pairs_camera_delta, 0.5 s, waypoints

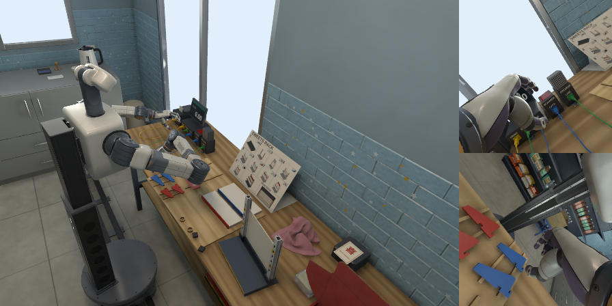R -410 90 1713, -30 66 69, -69 35 -63, 27, tips 15 18 124, 15 76 125, 6 43 75, -10 40 66, -21 39 60. L -361 -186 1959, 55 62 56, -79 60 12, 64, tips 15 -7 124, 24 -86 126, 6 -87 125, -10 -40 66, -22 -39 60. Base. Camera 1176, 6 -82 -57

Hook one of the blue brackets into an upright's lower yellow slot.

R: position x=-17 y=+61 z=+47 rotation rx=+0.9 ry=-2.4 rz=-1.9 grip=+1 thumb thumb_x=+0 thumb_y=-1 thumb_z=+0 index index_x=+0 index_y=+0 index_z=+0 middle middle_x=+0 middle_y=+0 middle_z=+0 ring ring_x=+0 ring_y=+0 ring_z=+0 little little_x=+0 little_y=+0 little_z=+0 | L: position x=+0 y=+0 z=+0 grip=+1 thumb thumb_x=+0 thumb_y=+0 thumb_z=+0 index index_x=+0 index_y=+0 index_z=+0 middle middle_x=+0 middle_y=+0 middle_z=+0 ring ring_x=+0 ring_y=+0 ring_z=+0 little little_x=+0 little_y=+0 little_z=+0 | base forward=+0 left=+0 turn_left=+0.0
